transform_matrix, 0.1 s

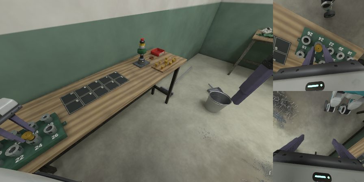R 401 -300 325, 0 0 -100, 0 100 0, 128. L 229 522 109, 0 0 -100, -100 -1 0, 34. Base. Camera 150 17 547, 70 15 -70, 21 -98 0
right matrix: -1.000 0.001 0.001 0.401 0.001 1.000 0.001 -0.300 -0.001 0.001 -1.000 0.325; gripper: 0.128
left matrix: 0.006 -1.000 -0.004 0.229 -1.000 -0.006 -0.002 0.522 0.002 0.004 -1.000 0.109; gripper: 0.034
base: 0.000 0.000 0.000

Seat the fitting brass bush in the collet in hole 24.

left matrix: 0.007 -1.000 -0.003 0.228 -1.000 -0.007 -0.002 0.522 0.002 0.003 -1.000 0.099; gripper: 0.000
